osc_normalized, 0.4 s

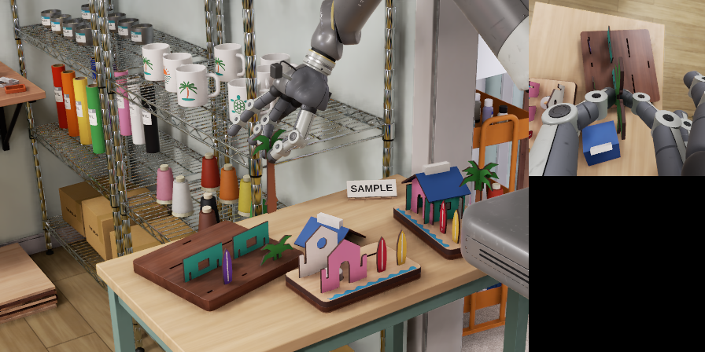R 604 250 236, 3 56 -83, 99 10 11, 0, tips 0 -11 175, 30 94 176, 0 9 178, -30 95 176. Camera -804 1005 837, 82 -43 -38, -48 -88 -4

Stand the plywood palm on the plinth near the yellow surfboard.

[-0.374, -0.431, -0.032, 0.003, -0.001, -0.091, 1.00, 0.000, 0.000, 0.000, 0.000, 0.000, 0.000, 0.000, 0.000, 0.000, 0.000, 0.000, 0.000]
